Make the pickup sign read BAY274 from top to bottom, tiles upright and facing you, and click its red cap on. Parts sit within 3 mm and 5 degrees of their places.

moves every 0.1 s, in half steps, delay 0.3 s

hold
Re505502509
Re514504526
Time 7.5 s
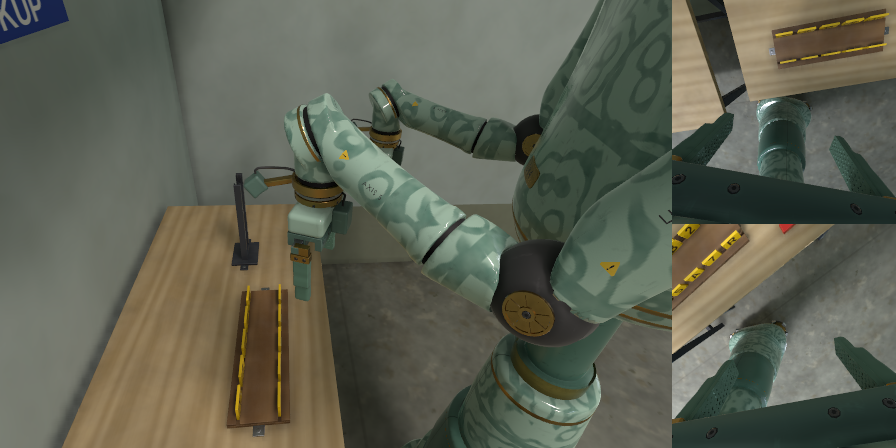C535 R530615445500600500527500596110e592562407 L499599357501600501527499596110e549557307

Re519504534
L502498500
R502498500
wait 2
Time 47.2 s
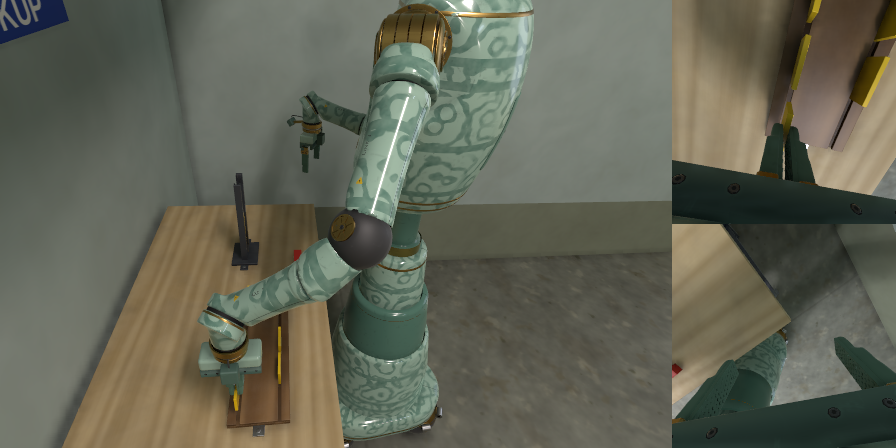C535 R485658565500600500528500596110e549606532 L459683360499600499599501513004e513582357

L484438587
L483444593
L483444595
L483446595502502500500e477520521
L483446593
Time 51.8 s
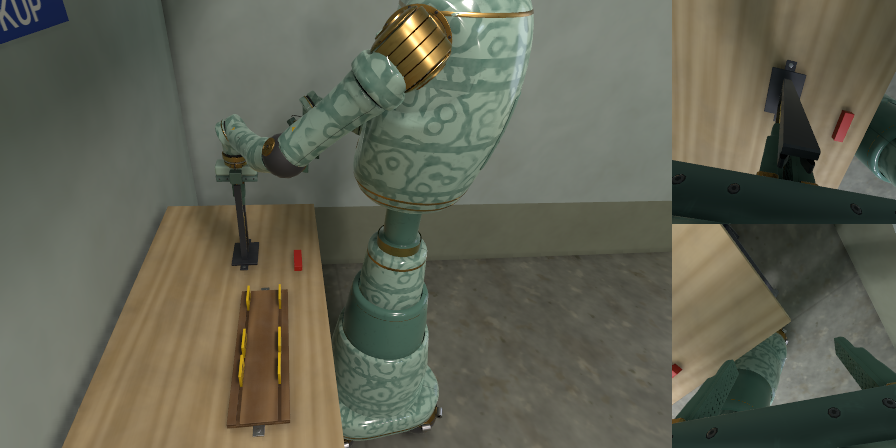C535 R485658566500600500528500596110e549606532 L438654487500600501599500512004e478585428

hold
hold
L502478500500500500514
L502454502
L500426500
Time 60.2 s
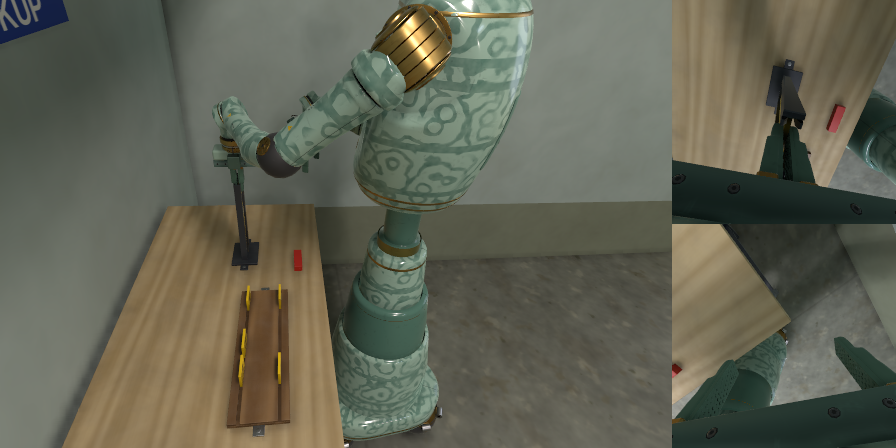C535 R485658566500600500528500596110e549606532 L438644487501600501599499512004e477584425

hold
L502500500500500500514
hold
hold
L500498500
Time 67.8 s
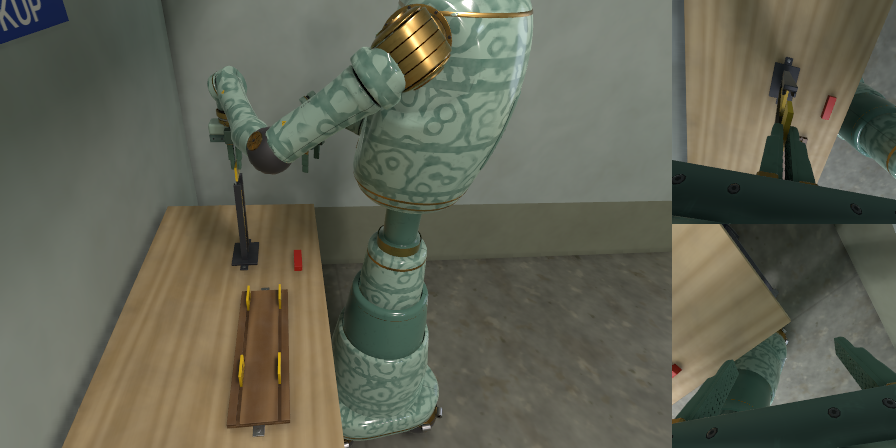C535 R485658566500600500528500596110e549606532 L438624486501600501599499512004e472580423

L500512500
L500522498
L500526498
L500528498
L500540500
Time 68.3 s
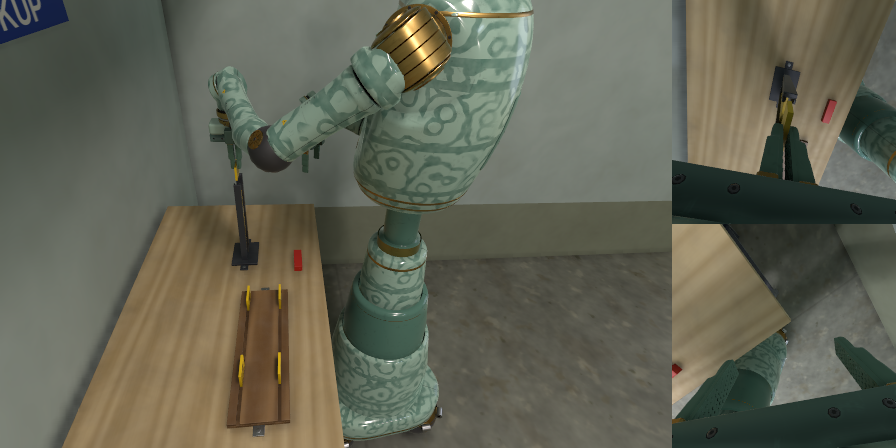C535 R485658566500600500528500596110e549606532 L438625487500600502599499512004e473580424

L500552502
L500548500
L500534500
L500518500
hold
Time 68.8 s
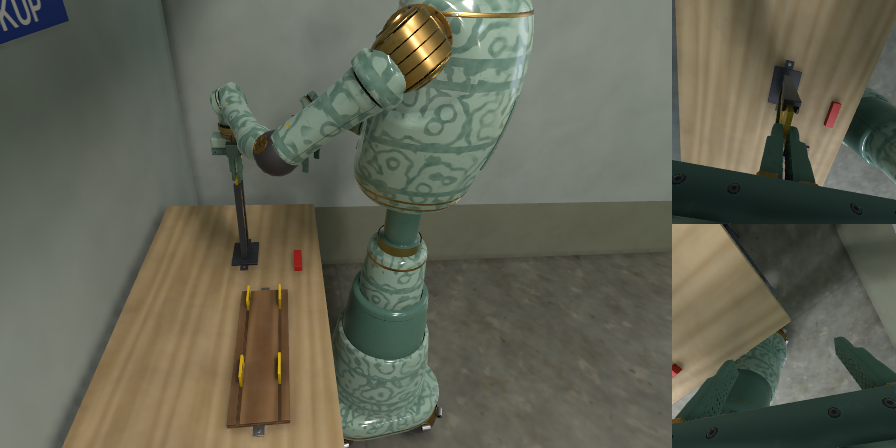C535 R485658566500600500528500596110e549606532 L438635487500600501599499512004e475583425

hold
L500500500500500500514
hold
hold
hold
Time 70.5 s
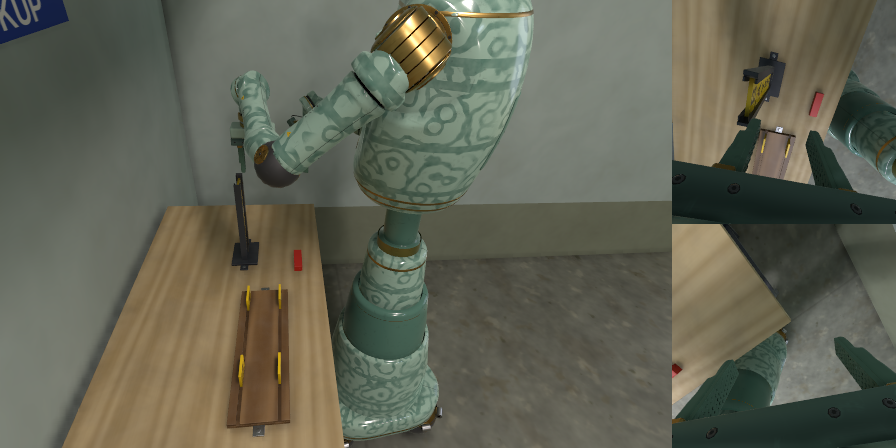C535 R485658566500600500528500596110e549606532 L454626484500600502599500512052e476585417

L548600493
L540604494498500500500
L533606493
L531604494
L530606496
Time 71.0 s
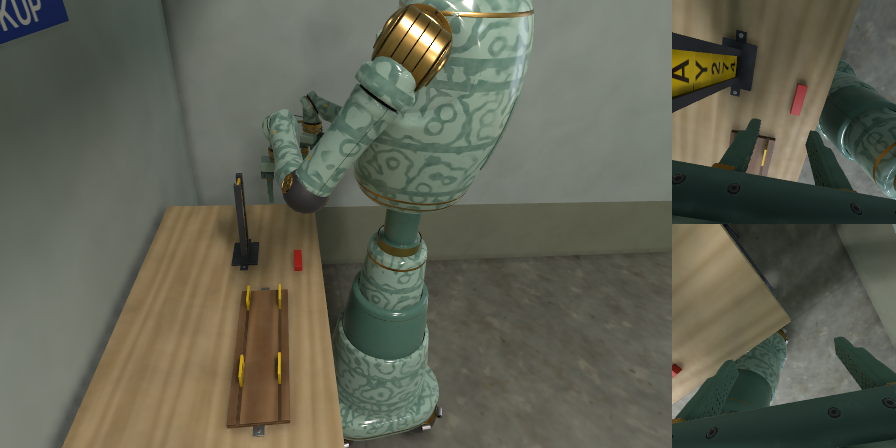C535 R485658566500600500528500596110e549606532 L471649482501600501599499512052e490596412

L528606496
L524606497500498500500
L516600498
L508578499
L502552500502500502500
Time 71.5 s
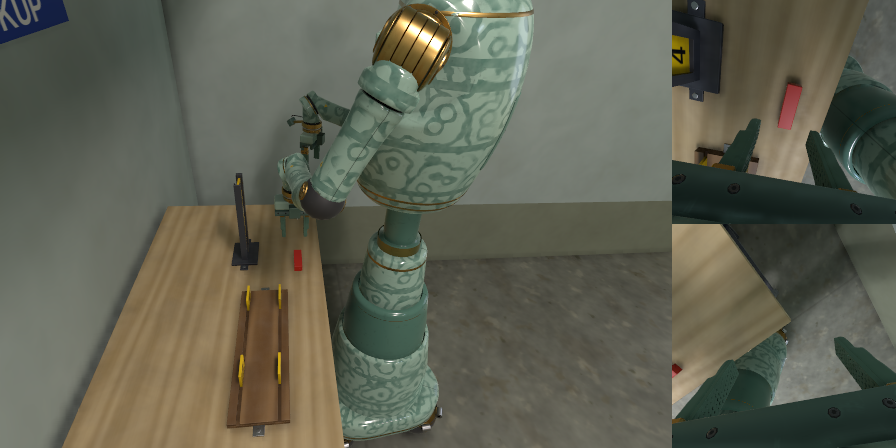C535 R485658566500600500528500596110e549606532 L479678480501600500599499512052e498601414

L500526500
hold
hold
hold
L502516500
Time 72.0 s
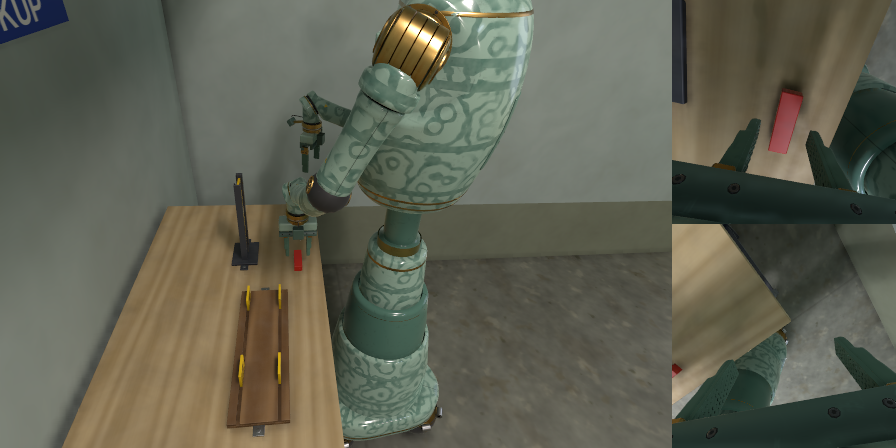C535 R485658566500600500528500596110e549606532 L481694480500600500599500513052e501601422

L502532502
L500534502
L498528502
L500516500
hold
L502500500
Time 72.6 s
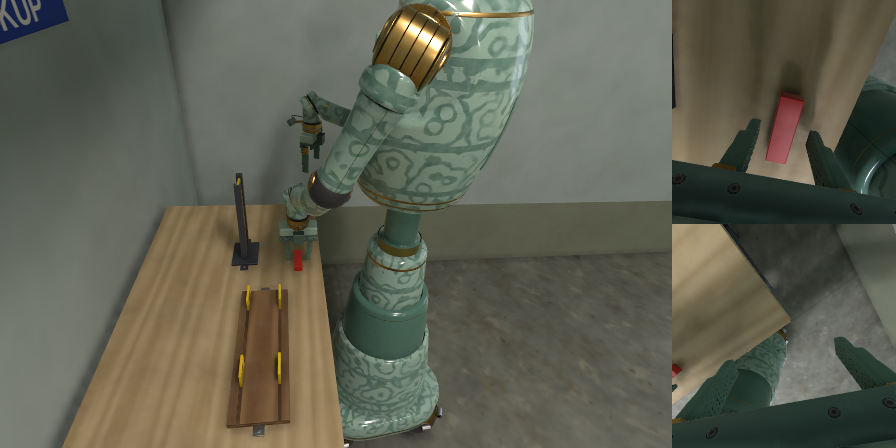C535 R485658566500600500528500596110e549606532 L481699480500600500599500513052e502601426

L500500500500500500460
L500500502500500500460
L500498500500500500465
hold
hold
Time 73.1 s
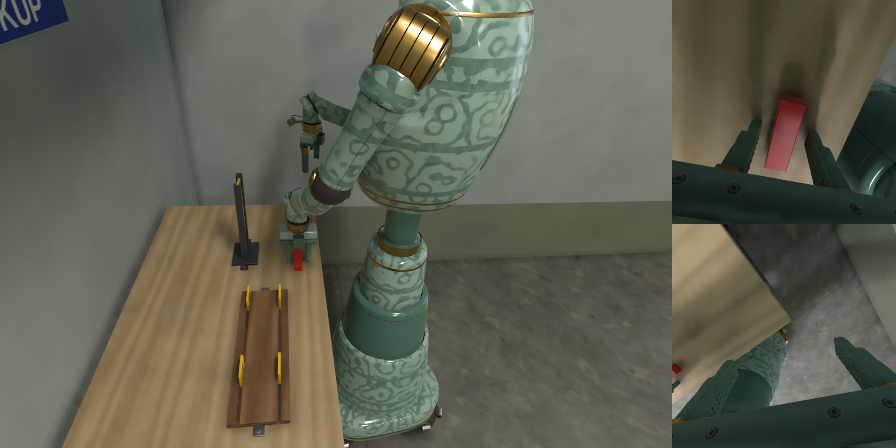C535 R485658566500600500528500596110e549606532 L481701480500600500599500513034e502601428

hold
L500500502
hold
hold
hold
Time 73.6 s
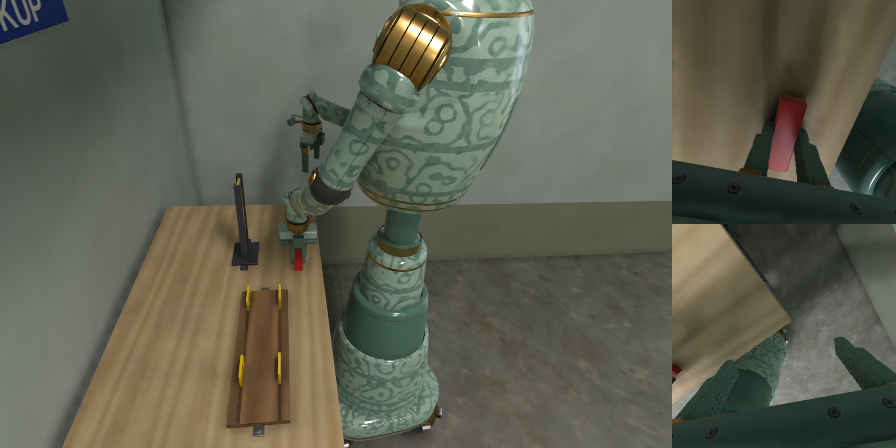C535 R485658566500600500528500596110e549606532 L481701480500600500599500513024e502601428

L500482500
L500458500
L500430498
L496410499e486502443
L492396501
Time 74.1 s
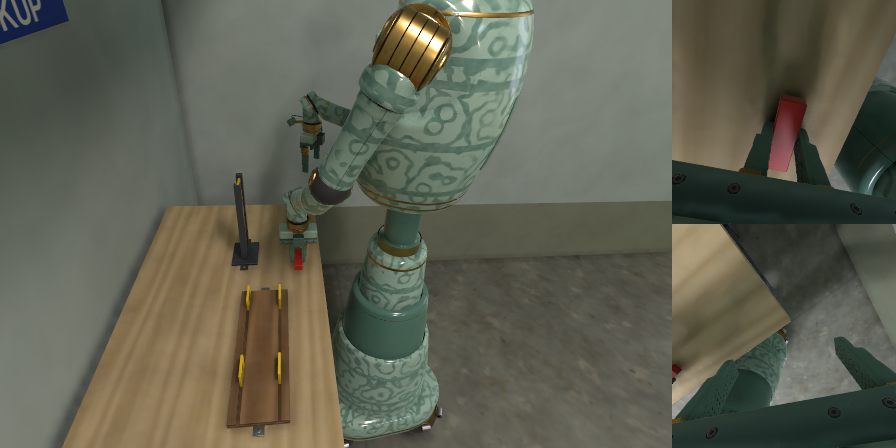C535 R485658566500600500528500596110e549606532 L481700481500600500599500513024e502601427

L488392502
L484392502
L480392503
L478390503500502500500
L476390503
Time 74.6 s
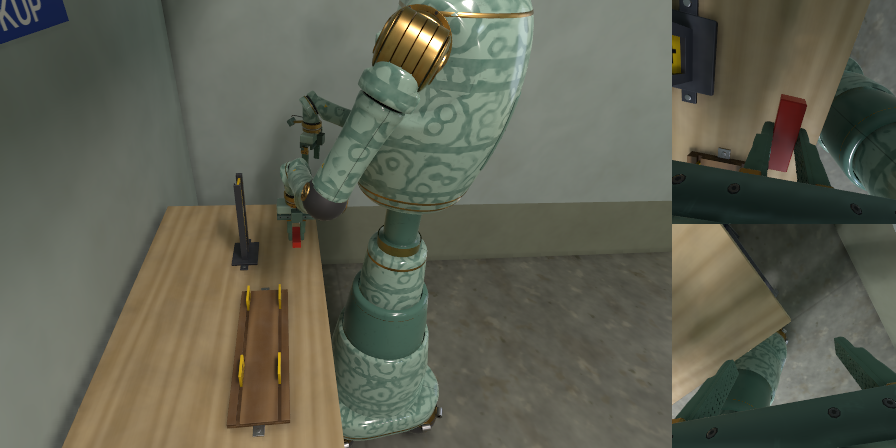C535 R485658566500600500528500596110e549606532 L479676481500600501599500513024e499601414

L474392504
L470394504e455474510
L459398508500500498500
L441408508
L423426511
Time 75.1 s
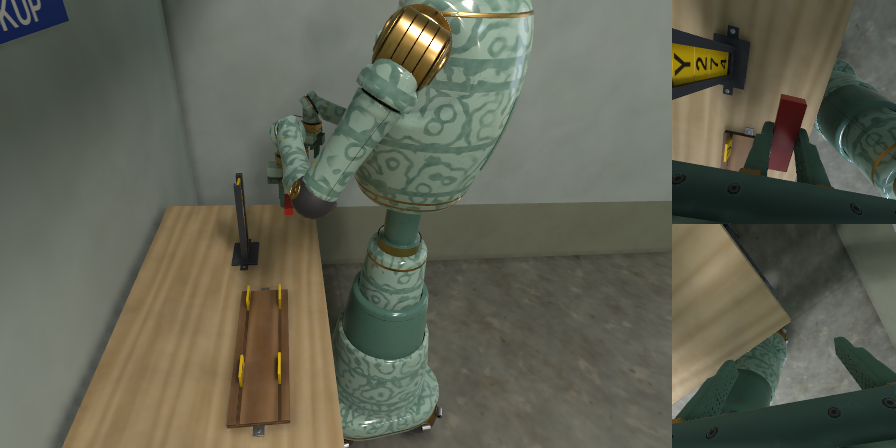C535 R485658566500600500528500596110e549606532 L473647482500600501599500512024e493598411

L409446513
L399470516e467466539
L399488514e480474543
L421500511
L447506508
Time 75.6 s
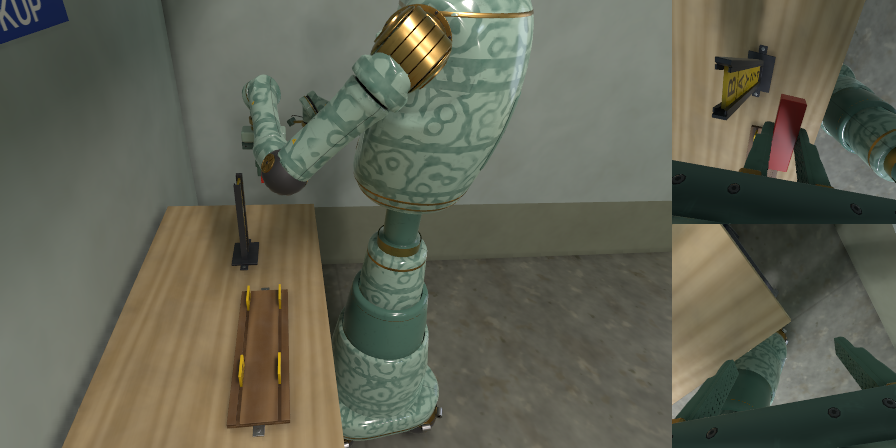C535 R485658566500600500528500596110e549606532 L456626484501600501599499512024e478587417

L474504502
L492500499
hold
hold
L500514498
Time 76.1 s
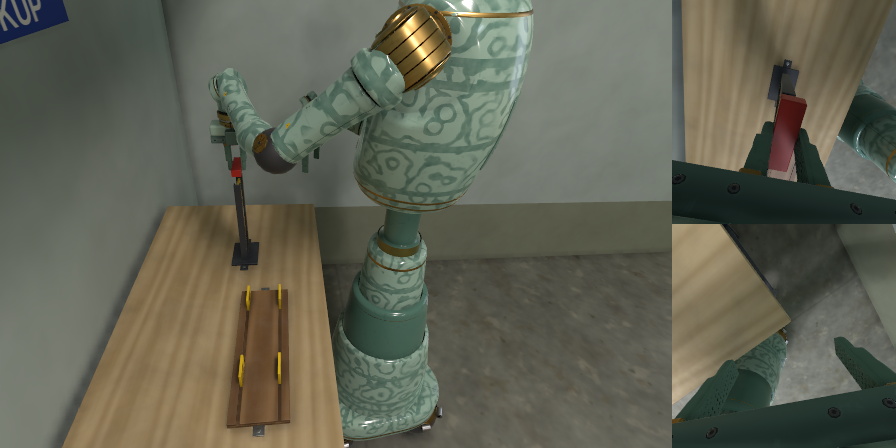C535 R484658566500600500528500596110e549606532 L438625487501600501599499512024e474582425

L500526498
L500528498
L500524498
L502518500
L502514500
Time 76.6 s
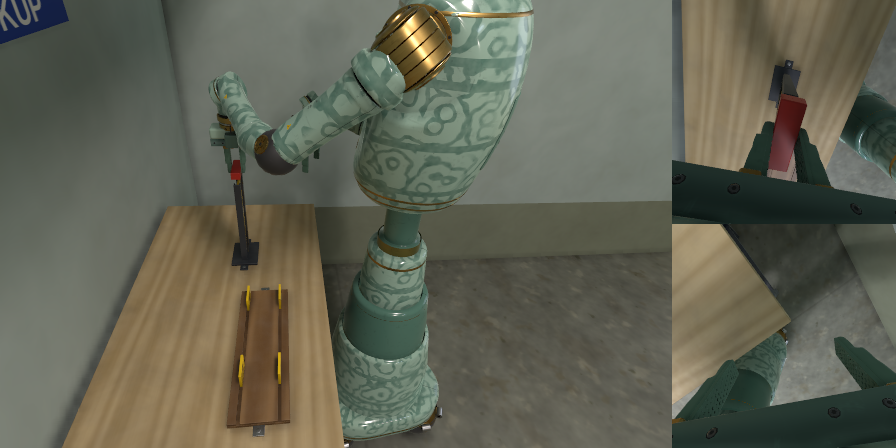C535 R485658566500600500528500596110e549606532 L438628487501600501599499512024e475583425

L500510500
L500510500
hold
hold
hold
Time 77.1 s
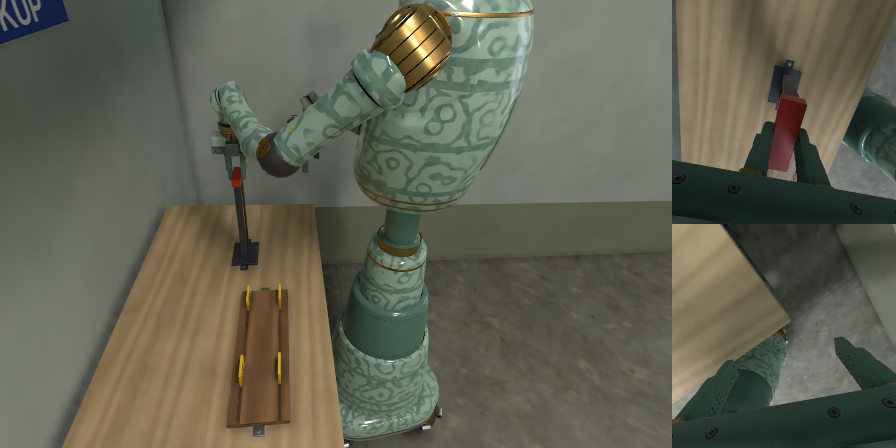C535 R485658566500600500528500596110e549606532 L438633487501600501599499512024e476584425

L500504500
L500510500
L500514500
L500516500
L500520498
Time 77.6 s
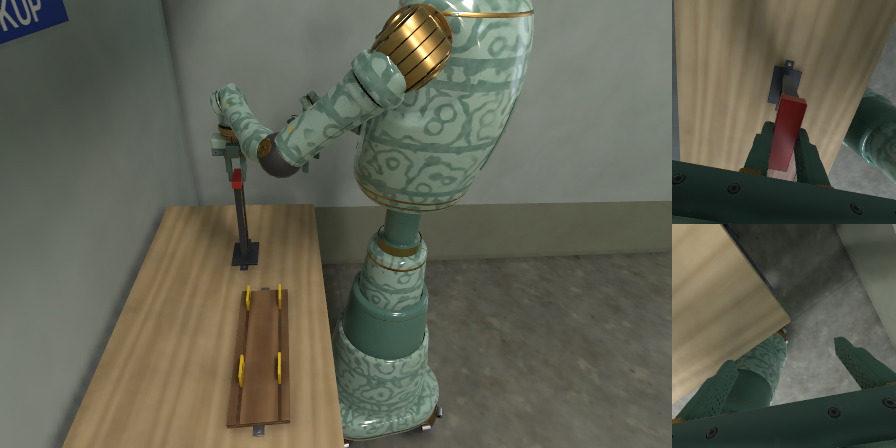C535 R485658566500600500528500596110e549606532 L438634487501600501599499512024e477584426

L500520498
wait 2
L500512498
L500506498
L500500500
L500494500
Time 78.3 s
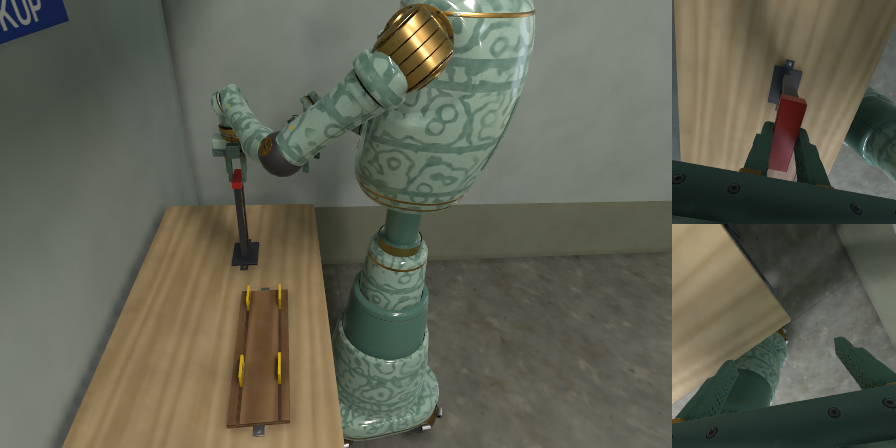C535 R485658565500600500528500596110e549606532 L438635487500600501599500512024e477584426

hold
hold
hold
L500496500502500500525
L500500500
hold
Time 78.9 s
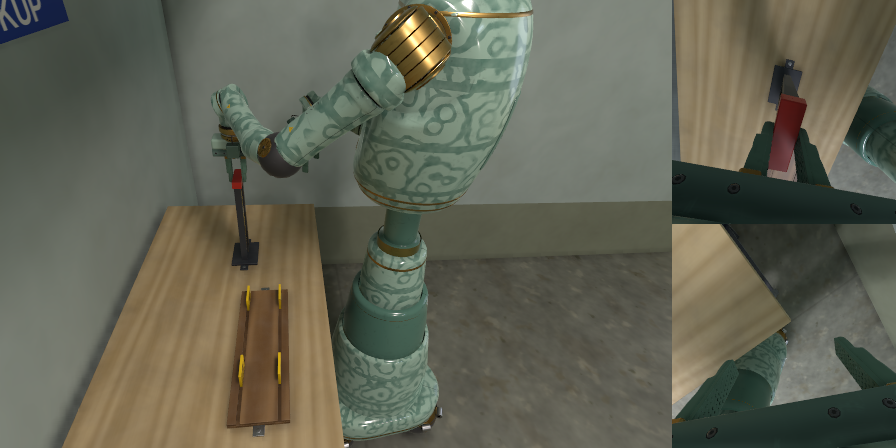C535 R484658566500600500528500596110e549606532 L438635487500600500599500512024e477584426

L502500500
L502484500
L502464500
L506442501
L518428501
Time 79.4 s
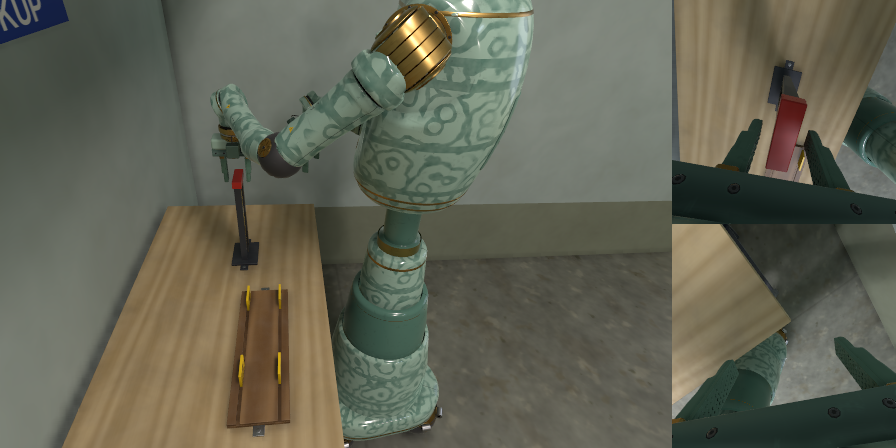C535 R485658566500600500528500596110e549606532 L438634487501600501599499512049e477584426

L541432506
L564446509500500500500e485488482
L580464511e481482476
L580476509e485484482
L564486507
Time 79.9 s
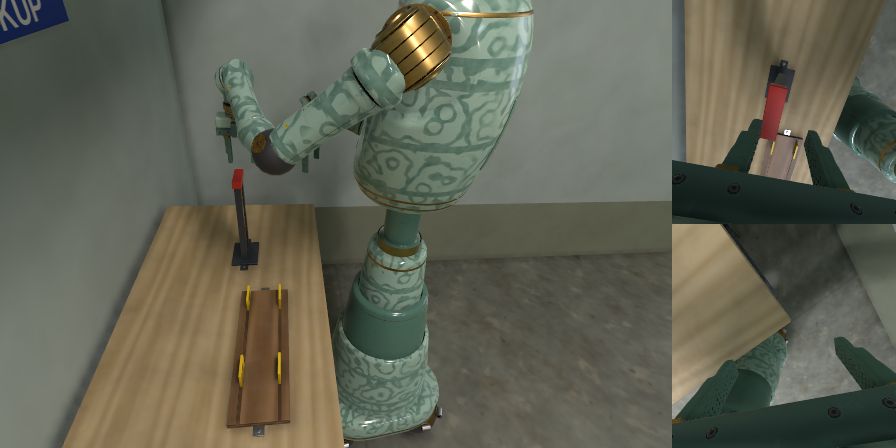C535 R484658566500600500528500596110e549606532 L444619488500600502599500512049e474582424

L543492506
L523496503e490490497
L508498501
hold
hold
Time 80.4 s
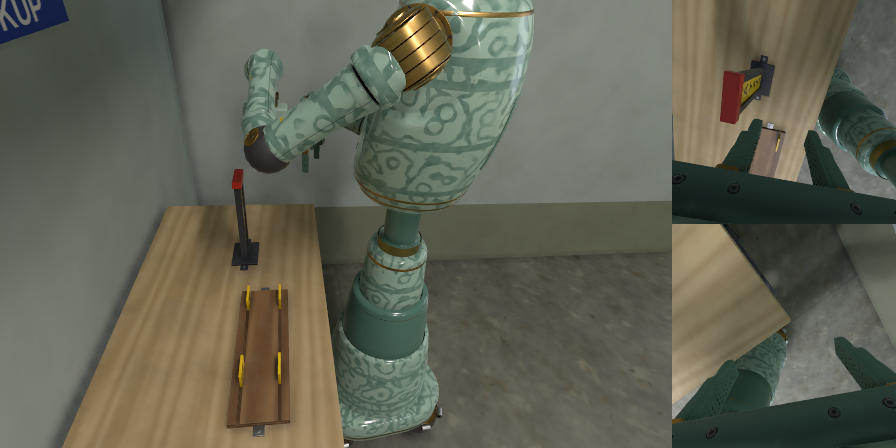C535 R485658566500600500528500596110e549606532 L460614490500600502599500512049e471579420

hold
hold
hold
hold
hold
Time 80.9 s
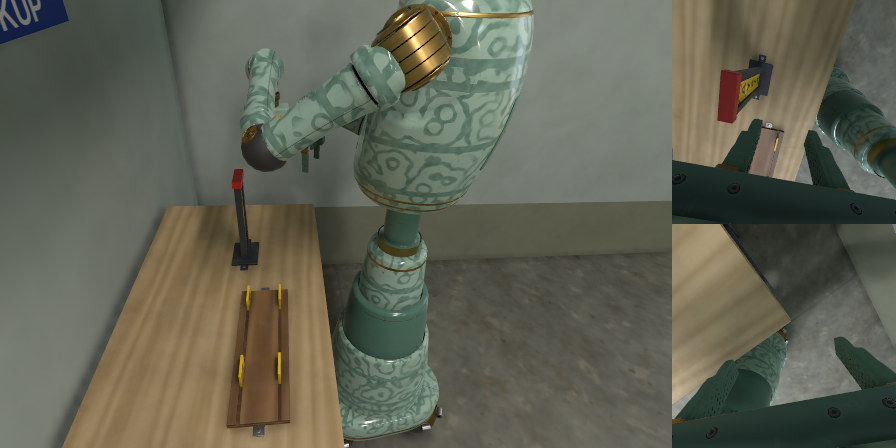C535 R485658566500600500528500596110e549606532 L460613490500600501599499512049e470578420

hold
hold
hold
hold
hold
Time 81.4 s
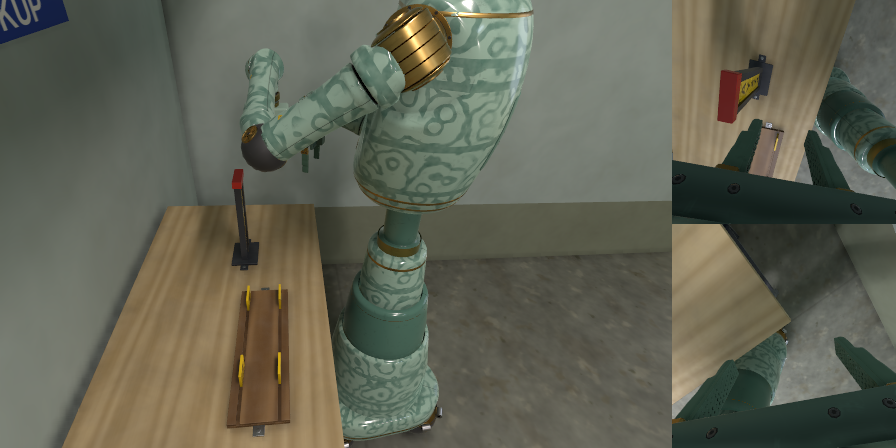C535 R485658566500600500528500596110e549606532 L460613490500600501599499512049e470578420

done
